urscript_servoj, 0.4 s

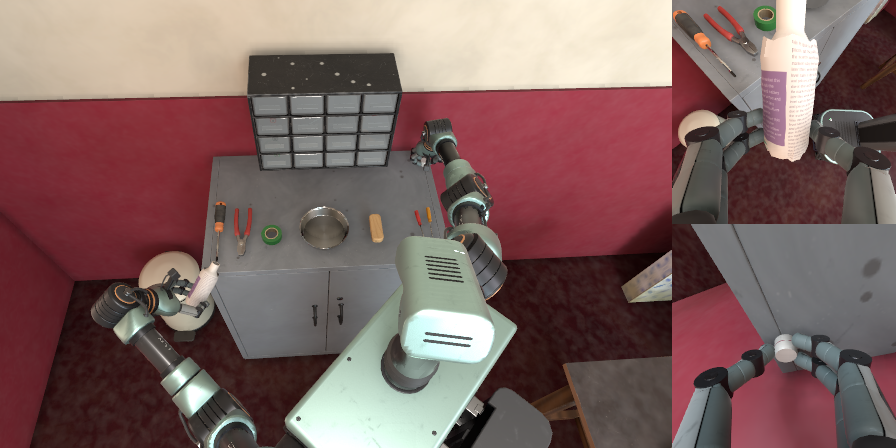R joints 26 53 34 -140 60 110, 434 -788 21, 17 -29 -94, 87 50 0, 17, tips 0 -18 144, 12 16 145, -12 18 146. L joints 33 -4 77 -144 107 -166, 570 64 123, -4 -61 -79, -100 2 4, 41, tips 0 32 145, 12 -26 146, -12 -25 146. Torso joints 835. Camera 35 195 1167, 33 -43 -84, -76 -65 3
servoj([0.4563, 0.9307, 0.5957, -2.4353, 1.0412, 1.9158]) # right
rq_move(220) # right
set_thumb([0.000, -0.018, 0.144]) # right
set_index([0.012, 0.016, 0.145]) # right
set_middle([-0.012, 0.018, 0.146]) # right
servoj([0.5768, -0.0690, 1.3355, -2.5124, 1.8683, -2.9043]) # left
rq_move(173) # left
set_thumb([0.000, 0.032, 0.145]) # left
set_index([0.012, -0.026, 0.146]) # left
set_middle([-0.012, -0.025, 0.146]) # left
set_torso([0.835])

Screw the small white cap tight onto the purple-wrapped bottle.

servoj([0.4022, 0.9449, 0.6636, -2.4009, 1.0904, 1.9493]) # right
rq_move(249) # right
set_thumb([0.000, -0.014, 0.143]) # right
set_index([0.012, 0.015, 0.145]) # right
set_middle([-0.012, 0.014, 0.145]) # right
rq_move(203) # left
set_thumb([0.000, 0.001, 0.134]) # left
set_index([0.012, -0.001, 0.137]) # left
set_middle([-0.012, 0.000, 0.136]) # left
